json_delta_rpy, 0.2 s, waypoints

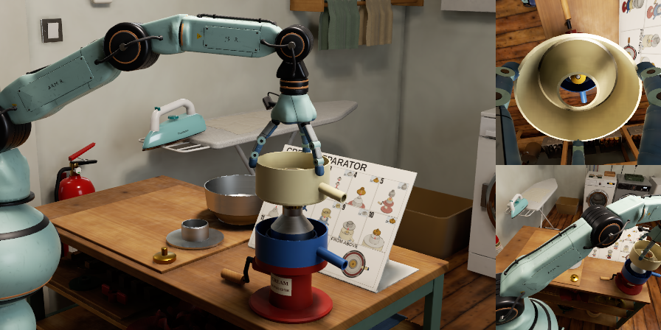R 383 -550 336, 1 0 -100, 77 -63 1, 142, tips 0 -86 144, 74 43 144, -74 42 144. Base. Camera -715 -1511 721, 68 68 -26, 71 -71 0

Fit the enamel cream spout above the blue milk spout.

{"arm": {"position": {"x": 0.1, "y": 0.2, "z": 1.3}, "rotation": {"roll": -0.4, "pitch": -0.1, "yaw": 0.0}, "grip": 0.98, "thumb": {"thumb_x": 0.0, "thumb_y": 20.5, "thumb_z": 5.8}, "index": {"index_x": -28.9, "index_y": -16.5, "index_z": 7.5}, "middle": {"middle_x": 28.6, "middle_y": -15.9, "middle_z": 7.9}}}
